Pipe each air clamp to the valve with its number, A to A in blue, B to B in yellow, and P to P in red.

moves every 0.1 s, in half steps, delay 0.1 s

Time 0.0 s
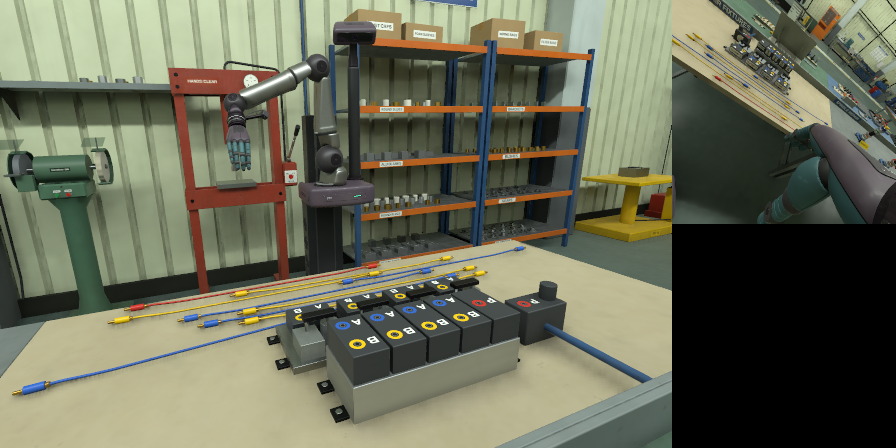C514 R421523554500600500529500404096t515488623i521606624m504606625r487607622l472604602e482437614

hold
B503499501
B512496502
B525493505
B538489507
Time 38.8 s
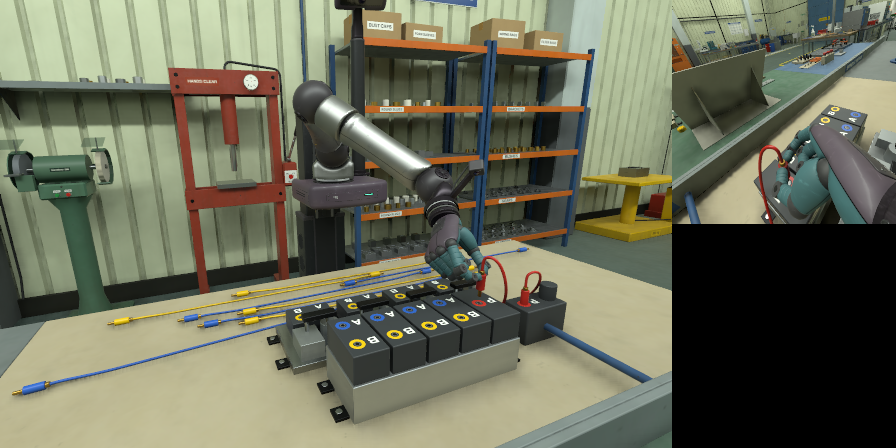C514 R559560387551570451432498427001t519537607i518560608m507545562r490543555l478542551e485480473

R497510504486488500500
R497514504
R499514504492494499500
R500512502
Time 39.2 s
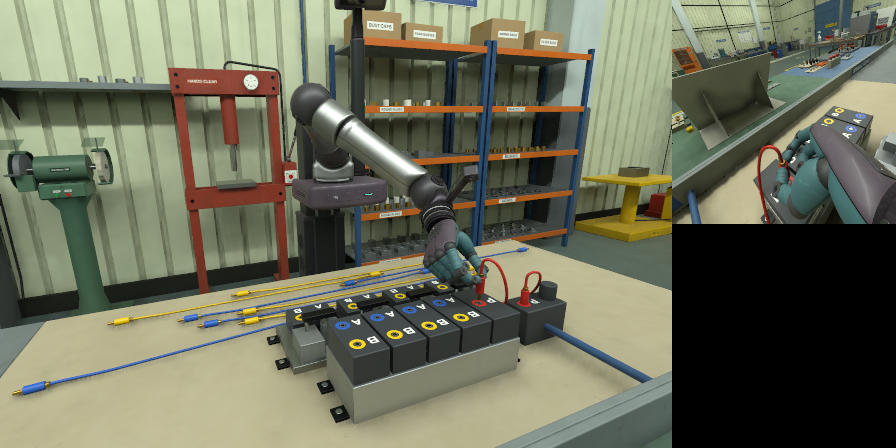C514 R559562387554567449436494424001t519537607i518560608m507545562r490543555l478542551e484482472

R500512502
hold
hold
hold
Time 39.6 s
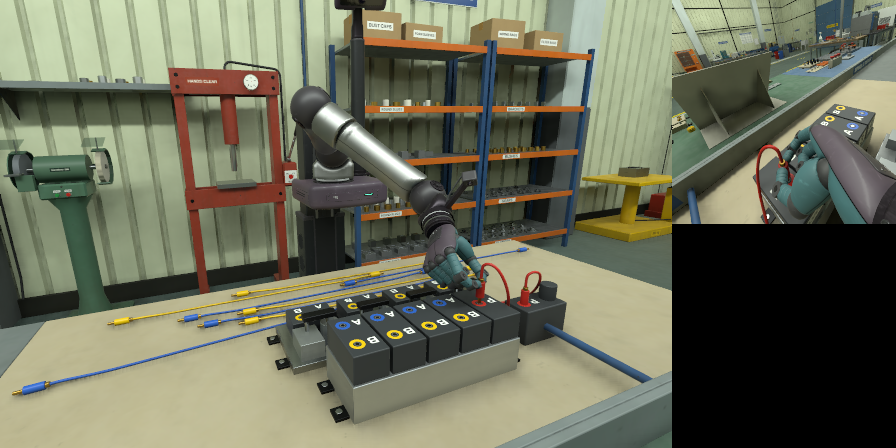C514 R559564387554567449436494424001t519537607i518560608m507545562r490543555l478542551e484483472

R499502504
R499506506
R499508506
R499510506t502517488i503483489r499500500
R501512504t502520486i504480487
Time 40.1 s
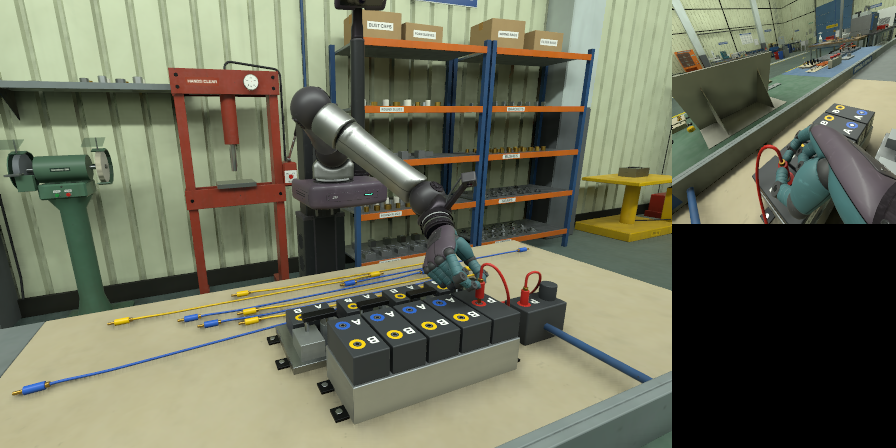C514 R558564387554566448436493424001t520537607i519560608m507545562r490543555l478542551e484484471

R501512504t502523483i504478484
R502514502t502526481i505475481
R502512502t502528478i506473478
R502510502t503530475i507471475
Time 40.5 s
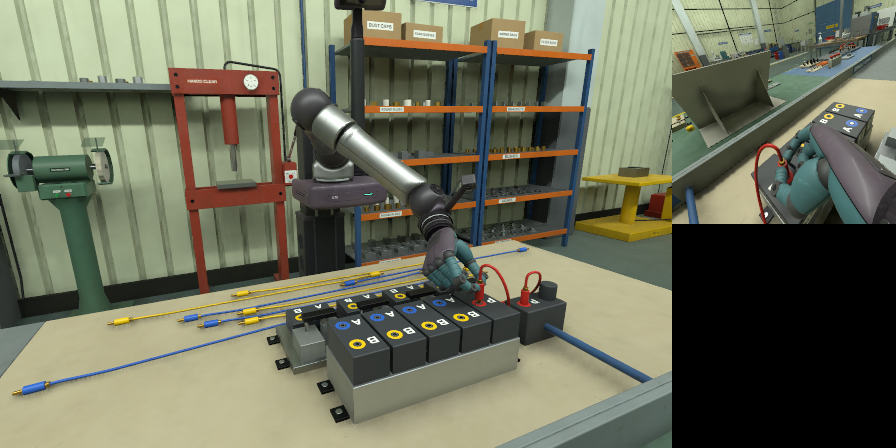C514 R559566387554567448436493424000t521537606i518560608m507545562r489543556l478542551e484485471

hold
hold
Rt502528476
Rt501520486i505478486
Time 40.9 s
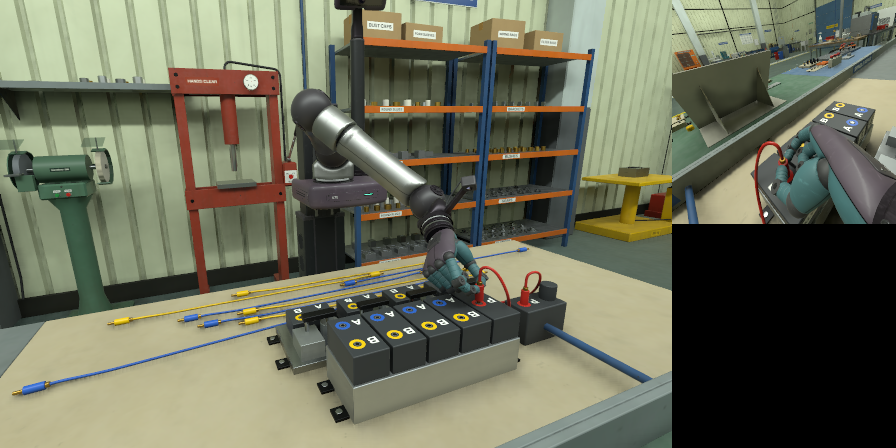C514 R559566387554566448436493424000t521539606i518562608m507545562r489543556l478542551e484485471

R501500504t500505498i501493498
R501496504t500498500i500501500
Rt500496500i500504500
R500494502t500496500
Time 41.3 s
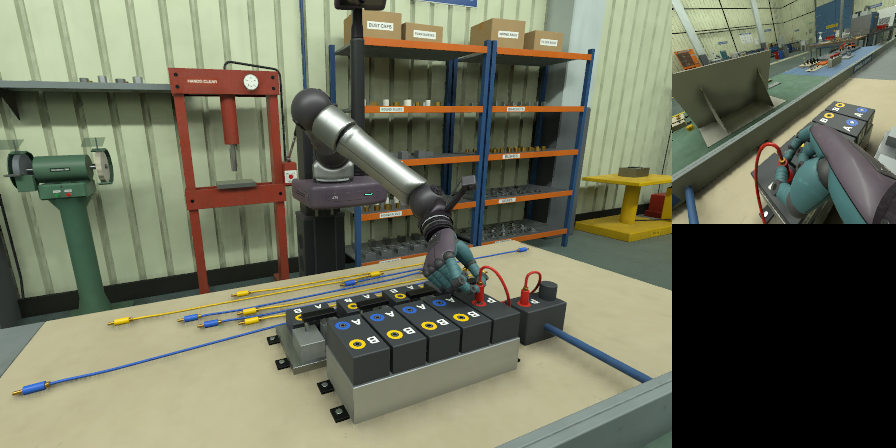C514 R559566387554567449436494424003t521537606i518563608m507545562r489543556l478542551e484485471

R498490498
R497484495498500502500t499496500i500499500m500499503r500499502l500499501
R497478493491500509500t498496500m500499506r501496504l501498505
R499478494484500514500t498497500r500499505l500499503
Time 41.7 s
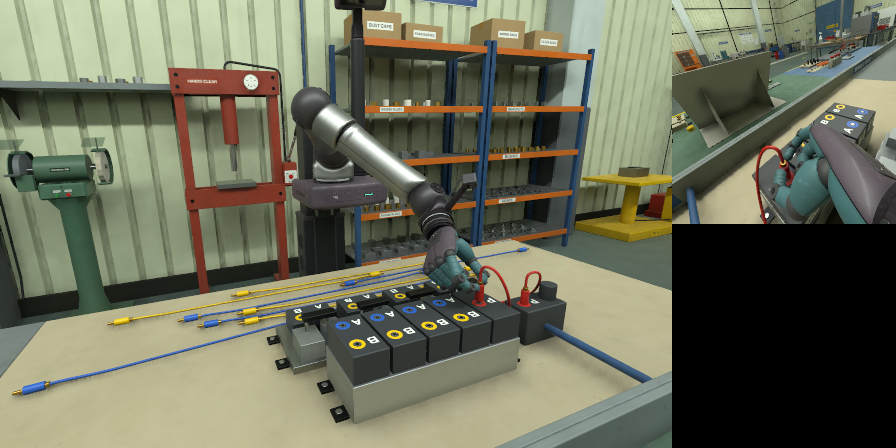C514 R559564387553567448436492424007t520532606i518564608m507544565r490542558l478541552e484483471

R501484496486500514500t498498500m500500506r500499503l501498505
Rt498499500m500500506r500501505l500500503
R498496500
Rl500500502
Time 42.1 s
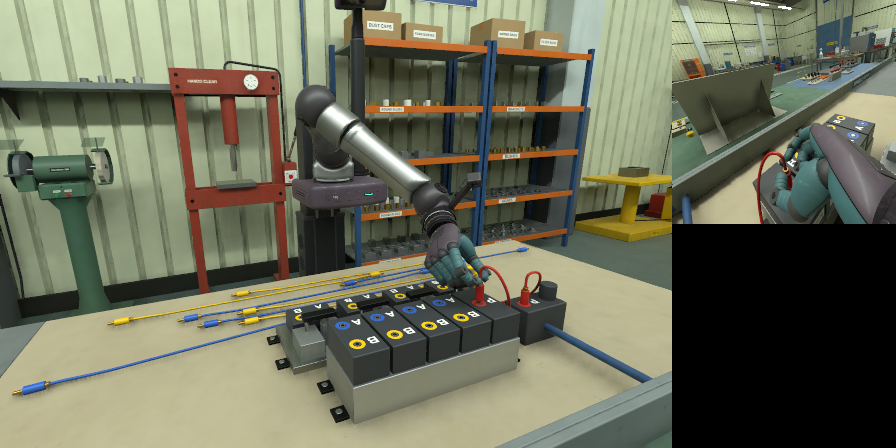C514 R559562386549566444437483425009t518530606i518564608m507544573r490541564l478540557e487483471

Rm500500501r500500502
Rt500502500i500497500r500499502l501499502
Rt500505500i500495500
R497500504i501495500
Ri501495500
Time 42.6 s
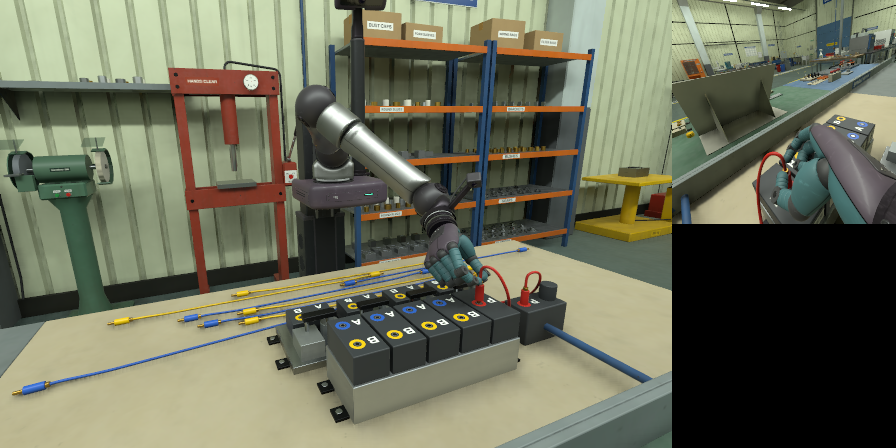C514 R558562386549566444437483425002t518535606i518559608m507544574r490540566l479539559e487483471

hold
R498502502t500501500
R498504502t500498500i500499499
R500510502t500502498i500495497m500500499r500500499l500500499
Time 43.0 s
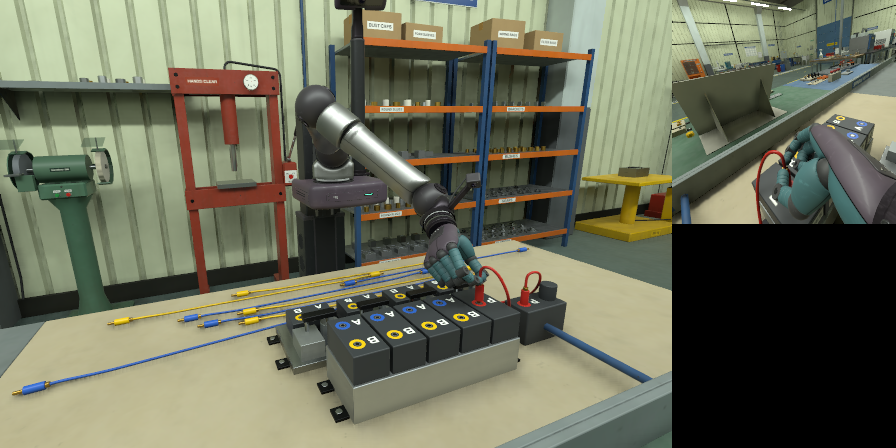C514 R558562386549566444437483425000t518536606i519557608m507544574r490540566l479539559e486483471

R500516502t501508496i502490495m500500497r500500497l500500497
R501522504t500510495i502488494
R501528504i502489494m500500497r500500497l501500497
R501534504t499509496i500490495m500500497r500500497l501501498
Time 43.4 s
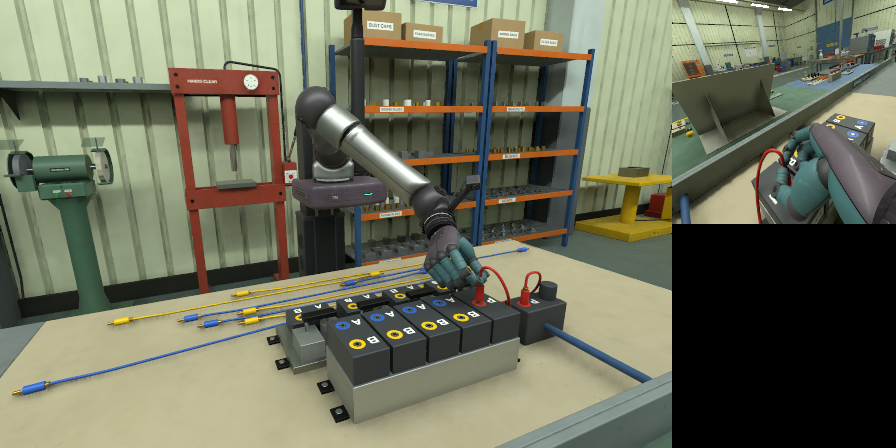C514 R559563386549566443437483425000t520536605i522555607m507544571r490540563l479539556e487484471

R500538502t498507497i498492496m500500497l501501498
R498538502t498506498i499493497m500500497r500500497l500500498
R500532502m500500497l500500498
Rm500500497r500501497l500500498
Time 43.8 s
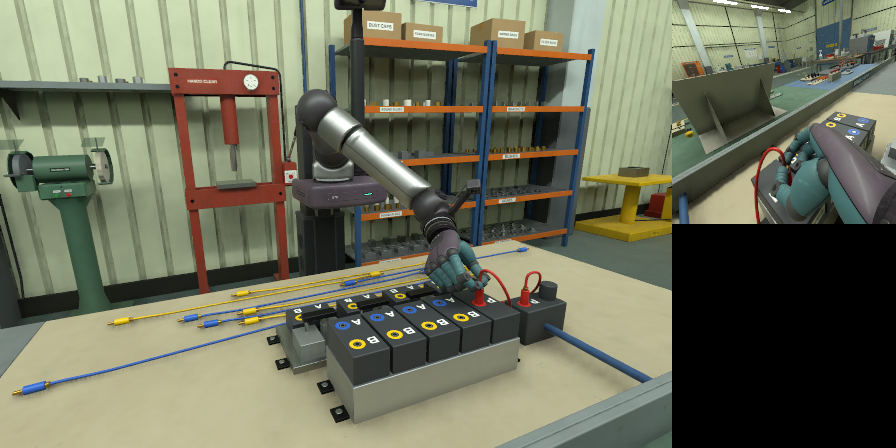C514 R559565386549566443436482425000t521537604i520555606m507544567r490540560l479540554e488486470

Ri501492497m500500497l500501498
Rt497506498i501491497r500501498
Rt497507498m500501498l500501499
R499524506t497506498
R499514504t496502500i499496499m500500503r500500502l500500502e494510497
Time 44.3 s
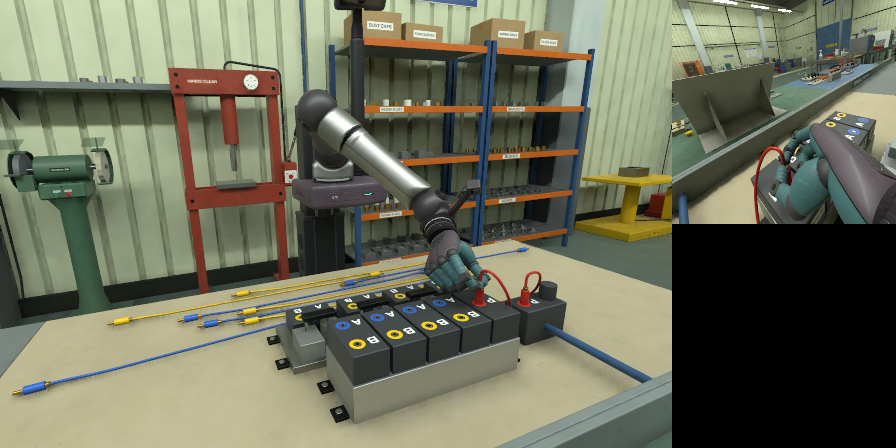C514 R559565386549566443436482425000t522537604i521555606m507545563r490541557l478541552e488486470

R497504504t496495503i498504501m500498507r500499506l500499503
R497496504t496492503i498509502m500500508l501498506
R498492502t495491503i498510502m500500506l500499504
R498490502t495491503i498509502m500500505r500500502l500500503
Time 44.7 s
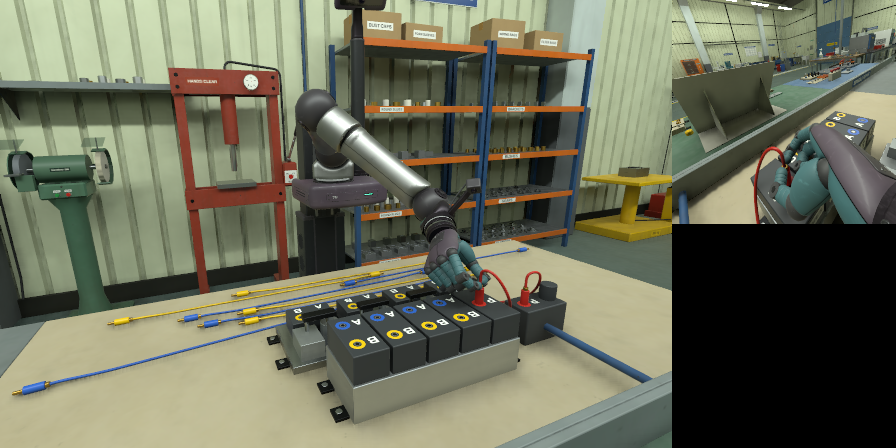C514 R558565386549567444437483424007t519532606i518563608m507544571r491540563l479539557e487485471

R495482503t497496501i499502500r500500502l500500502
R488462512t500500499
R475442520t501502499r500500502
R449430530501496504500i500499500l500500501
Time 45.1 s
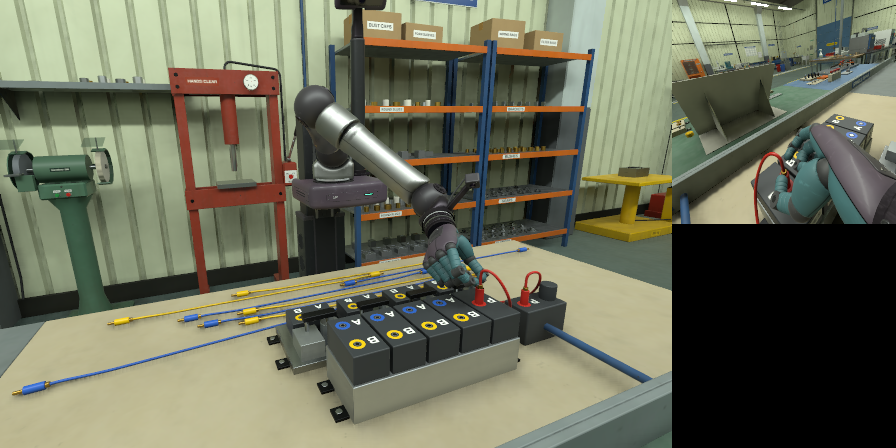C514 R557560387549566444437483425011t517529606i517565608m507543574r491540565l479539559e485481472

R423430537502494512500
R401452539506488523500e437420555
R391478538509484534500e443428556
R386504533512480540500
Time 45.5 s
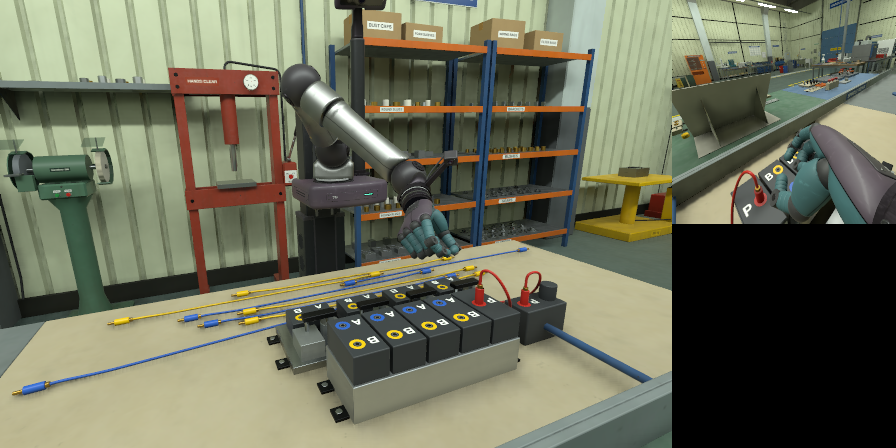C514 R542551393545573448443479421010t518529606i517565608m507543574r491540566l478539560e475467481

R386518529511478544500
R384528528511478544500
R386532527511478544500
R386532527512478542500
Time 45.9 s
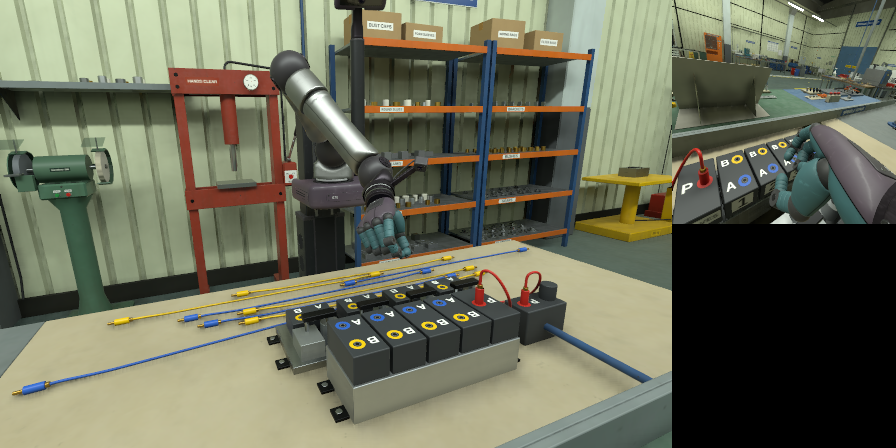C514 R523556398530586458460471413010t518529606i517565608m507543574r491540566l478539560e470459488

R386532527511478544500e479476529
R386532527511478544500e482480527
R386532527511480544500e484484524
R387532525512480542500e487486520
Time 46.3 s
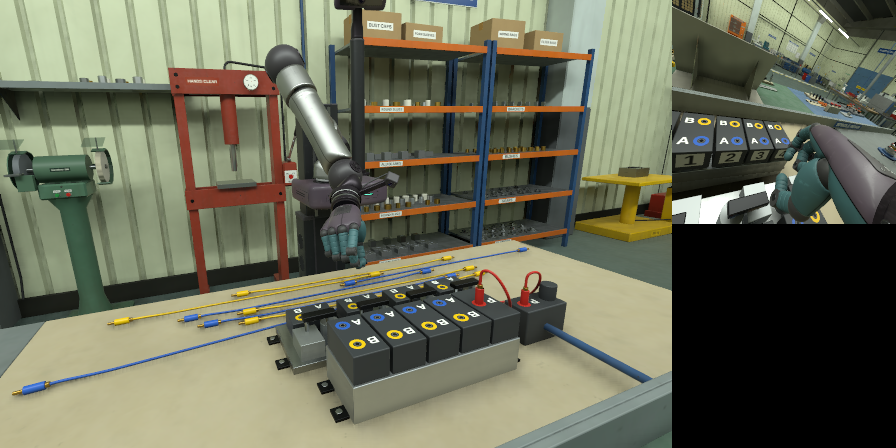C514 R503562402512593467479470407010t518529606i517565608m507543574r491540566l478539560e466456493

R388532527511478544500e487488516
R388534527513478545500e488492512
R388532527511478544500e488496510
R388532527511480544500e489500506
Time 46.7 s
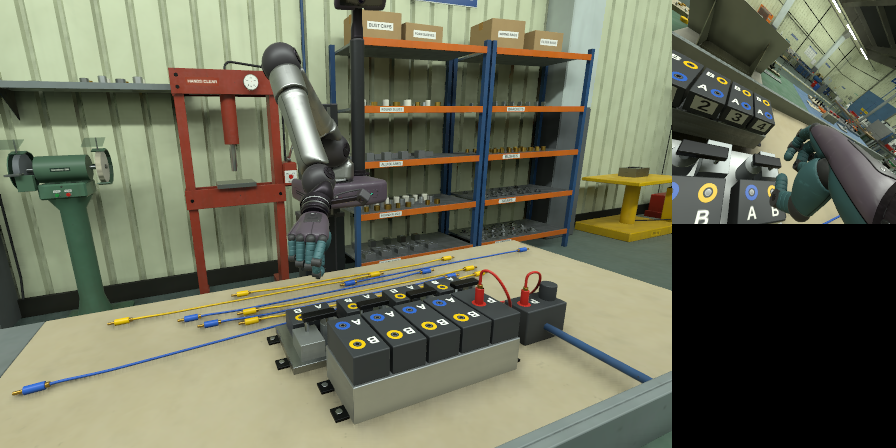C514 R484567407492596474499473404010t518529606i517565608m507543574r491540566l478539560e464454496

R386532527511480544500
R388532527512478542500
R389532525512478542500
R388534527512478542500
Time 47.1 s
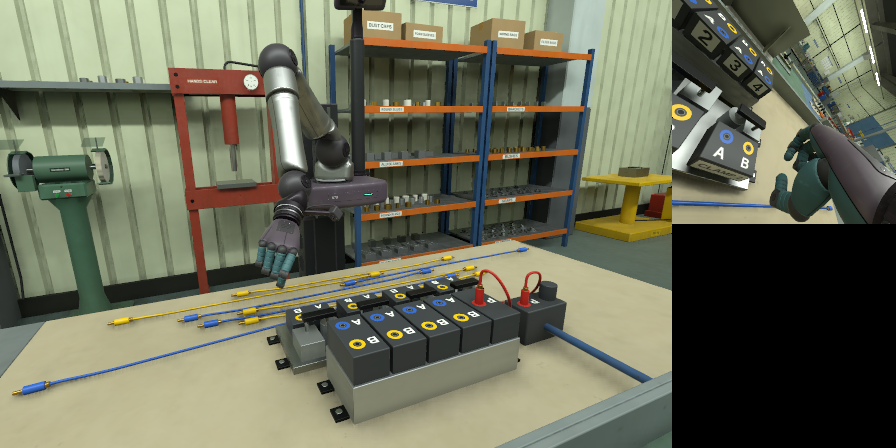C514 R464573411471593477516481403010t518529606i517565608m507543574r491540566l478539560e461455496

R390534527511478544500
R390534527511480544500
R391536525510480542500
R393540526509484534500e458534495
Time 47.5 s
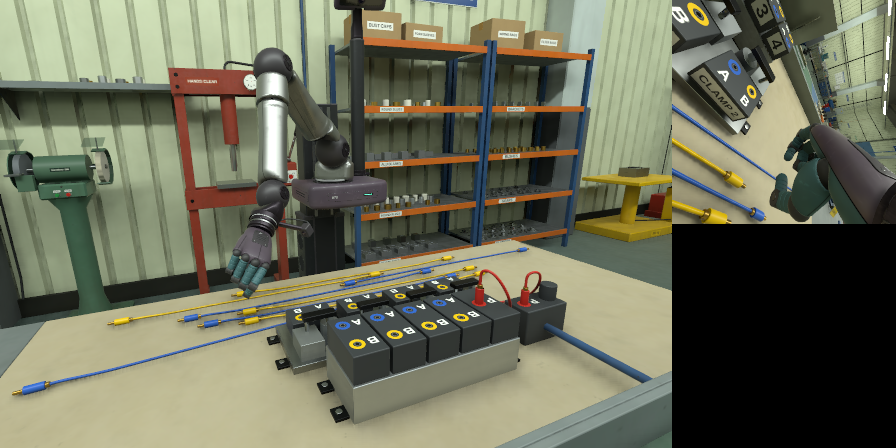C514 R444578415451584478532494405010t518529606i517565608m507543574r491540566l478539560e458458495

R403544523506488525500
R428544519
R457540514
R483526507
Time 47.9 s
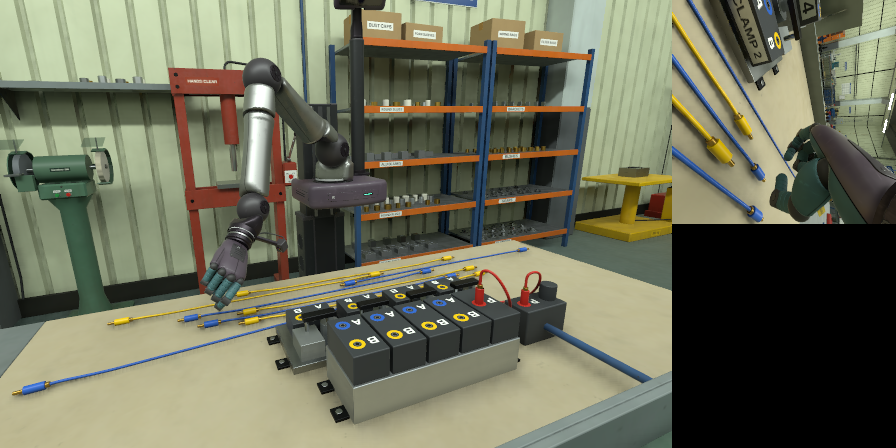C514 R430586418443579478537500407010t518529606i517565608m507543574r491540566l478539560e450464495

hold
R500502502
hold
hold
hold
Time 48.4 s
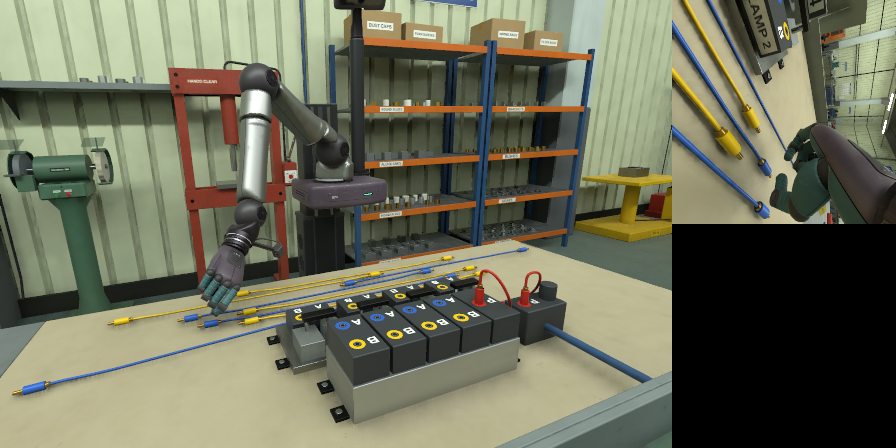C514 R430588418443579478537500407010t518529606i517565608m507543574r491540566l478539560e449466495

hold
R504496503
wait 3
R501514504
R499528504
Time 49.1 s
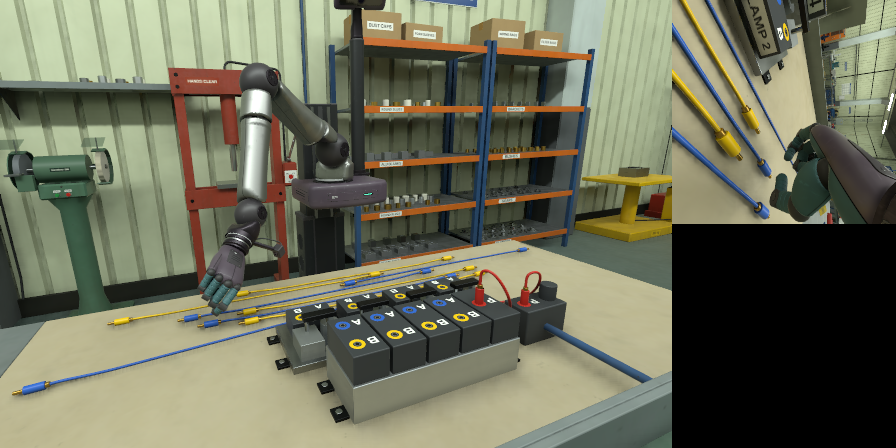C514 R430587418443579478537500407010t518529606i517565608m507543574r491540566l478539560e449466494

R499542504
R500542502
R501536504
R501526504
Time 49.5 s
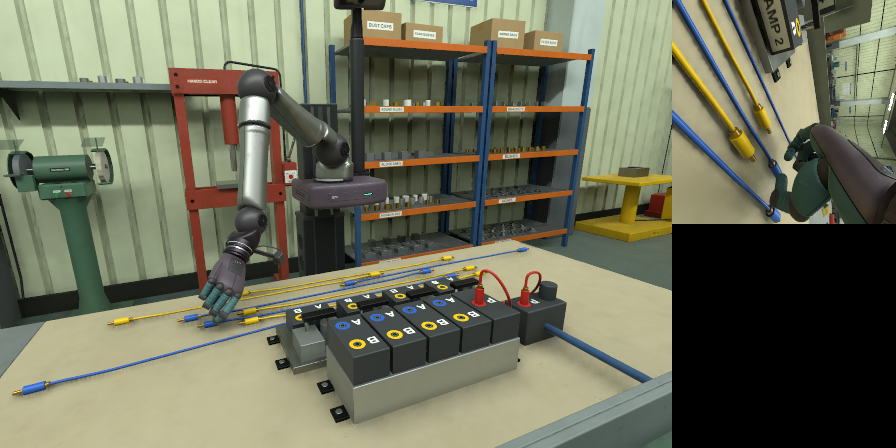C514 R430594419443579478537500407010t518529606i517565608m507543574r491540566l478539560e448472492

R500514502
R500506502
hold
R502500502500500498500
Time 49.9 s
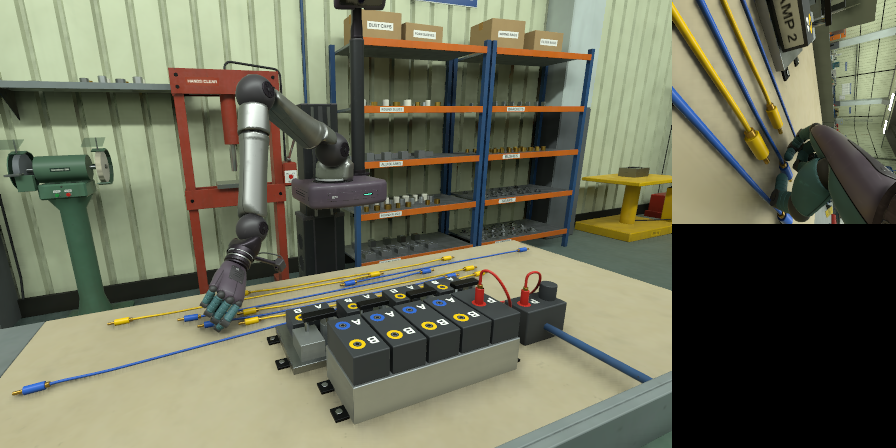C514 R430597419443579478537500407010t517529606i518564608m507543574r491540566l478539560e447473491

hold
hold
hold
Rt500504500i501495500
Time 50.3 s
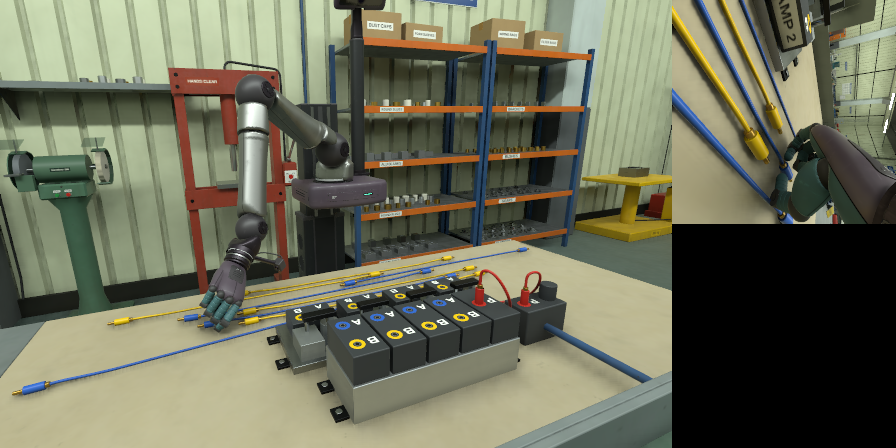C514 R430597419444580478537500407010t517529606i518564608m507543574r491540566l478539560e447473491

hold
hold
Rt500502500i500495500
Rt500502500
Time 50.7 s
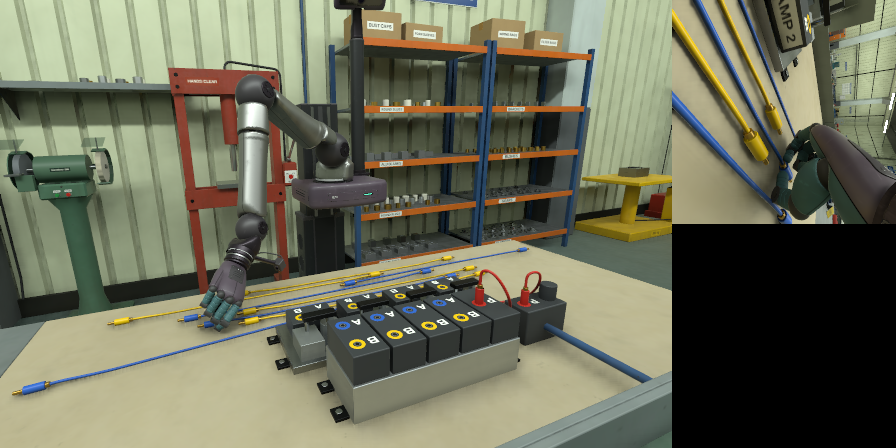C514 R430597418444580478537500407003t517533606i518559608m507543574r491540566l478539560e447473491

Rt500498500i500500501
R499502504t501510494i502490494m500500499r500500499l500500499
Rt503522486i505480485m500500497r500500497l501500497
Rt505529479i507474478
Rm500500497r500500497
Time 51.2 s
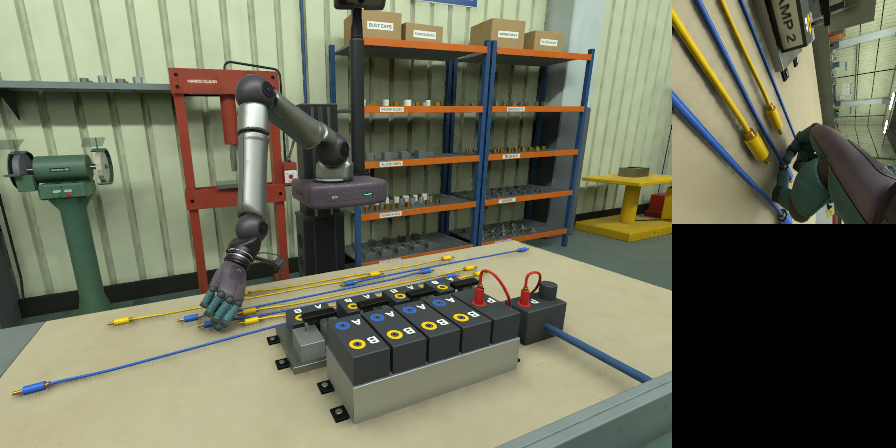C514 R430597419444580478537500407002t518534606i518558607m507543572r491540564l479539558e447473491

Rt505530477i507472477m500500497r499500497l500500498
Rm500500497l500500498
Rm500500497r500500497l500500498
Ri507471476m500500497r500501497l501501498
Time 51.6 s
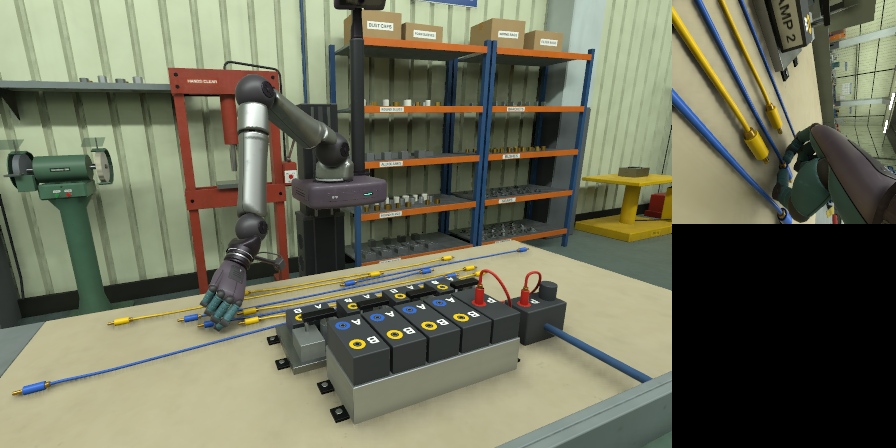C514 R430597419444580478537500407001t518535606i518559608m507543568r490540560l479540555e447473491

R500498502
R500494502m500500497r500501498l500501498
R500486502
R502474502t504527478i507472476m500501497r500501498l500500498
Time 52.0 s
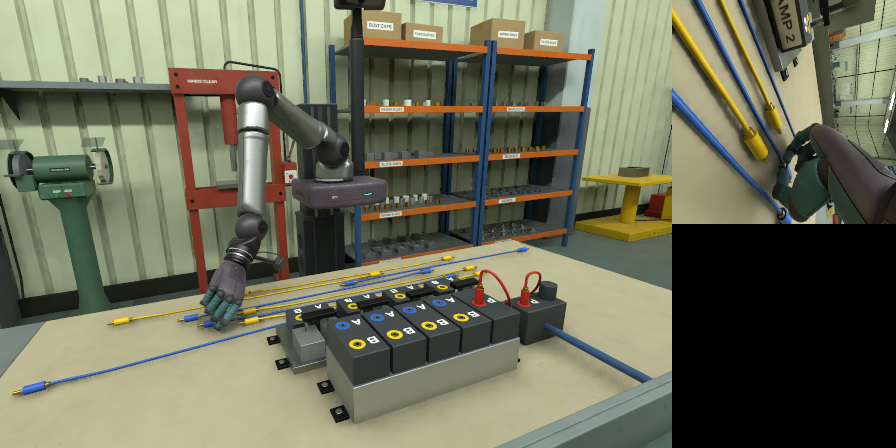C514 R430596419444580478537500407001t519536606i518559608m507543565r490541558l479541553e447473492

R502458502498502500500t502524482i506475480r500501498l500501498e505470517
R502442502499504496500t501520486i505478485m500500497r500501497
R504434503498508488500t500516489i504481488m500501497l500501498
R506428499496512477500t500513491i503484490m500501498r499501499
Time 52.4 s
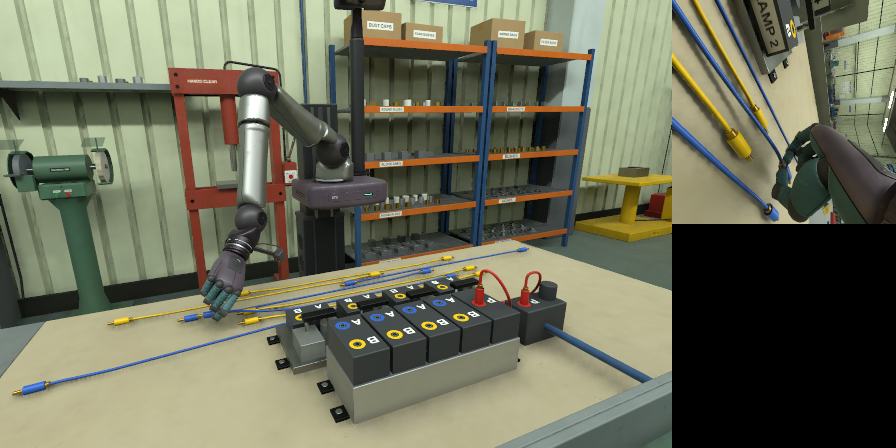C514 R430588419445581478535499406001t519535607i518558608m507544561r490542555l478542550e448466495

R510432498493518469500t500514491m500501500r499502500
R514436498492520462500
R519440497492522460500
R521440497492522460500
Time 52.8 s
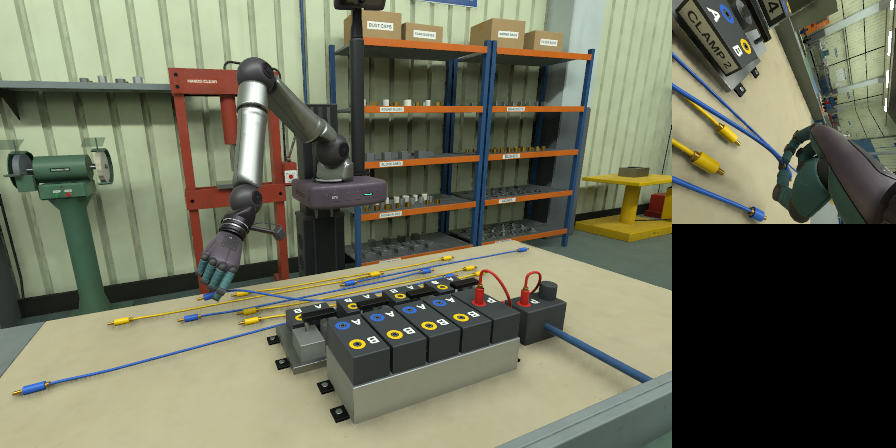C514 R433578418460589480523489403002t517535606i520558608m507545561r490544555l478542549e445460504

R523440496493518465500t502514492m500500501l500500501
R525442496494514473500
R521452497497510481500
R514470498
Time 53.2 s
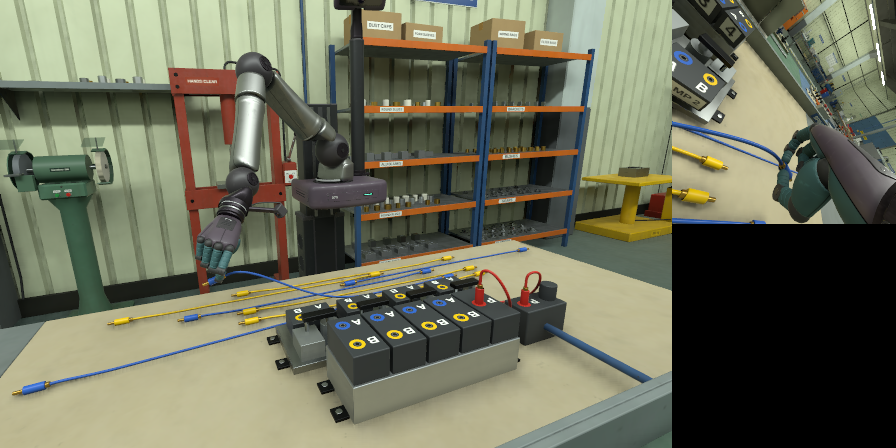C514 R437569417474594480512483402002t517535606i520558608m507545562r490544555l478542550e444455510

hold
hold
hold
hold
R525492498498502498500
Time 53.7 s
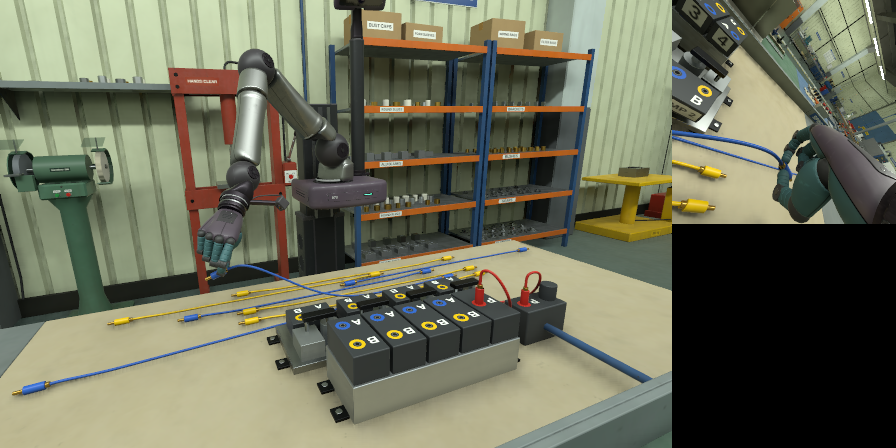C514 R438567417475595481510483402002t517535606i520558608m507545562r490544555l478542550e445454510

R550486494497504493500
R583478489497508483500
R601474486496514475500
R616470484493520467500e543480486
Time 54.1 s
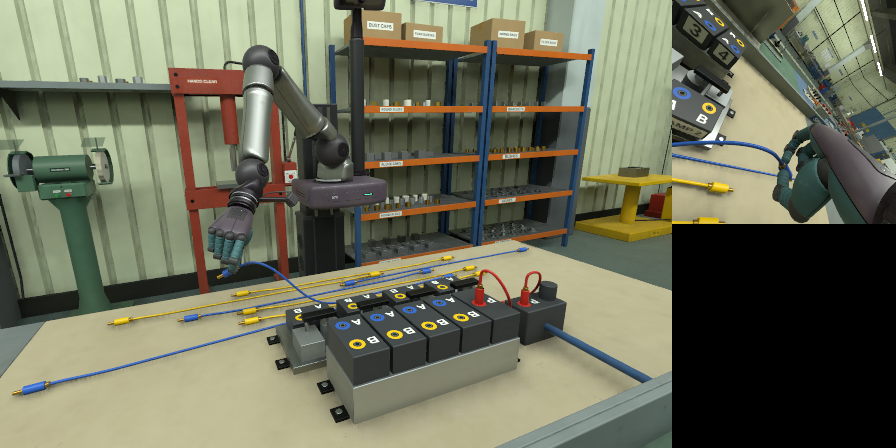C514 R449565415482596480505480402002t517535606i520558608m507545562r490544555l478542550e451451508

R622470483492522462500e541482486
R624468481492524460500e536486487
R626468481492522458500e539488486
R626468481492522458500e539490486
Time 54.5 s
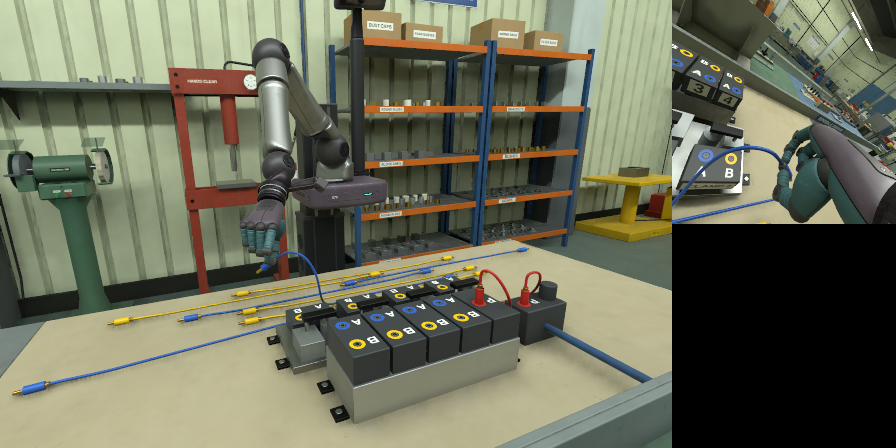C514 R470560411501597477487477404002t517535606i520558608m507545562r490544555l478542550e458448506

R626470483492522458500e537494484
R626468481492524458500e533498481
R626468481492524458500
R626468481492524458500
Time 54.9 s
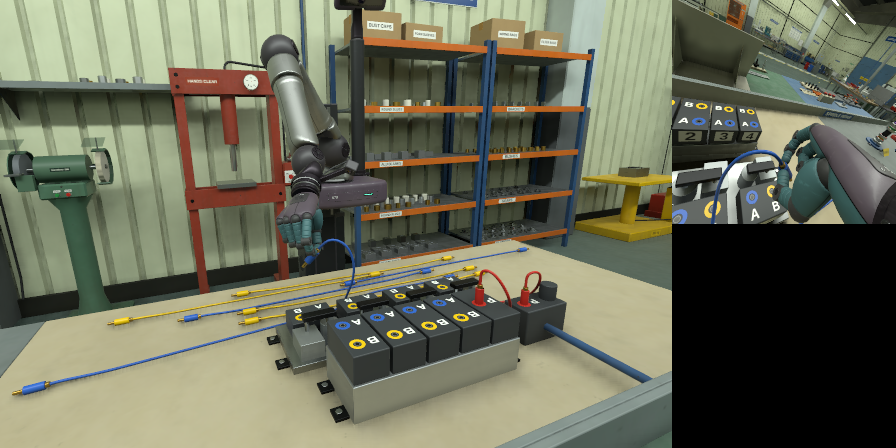C514 R492554408521593471469478408002t517535606i520558608m507545562r490544555l478542550e464448503

R626470481492524460500t503514493r500499500
R624468481492524460500
R626468481492522460500e524520465
R626468481490522458500
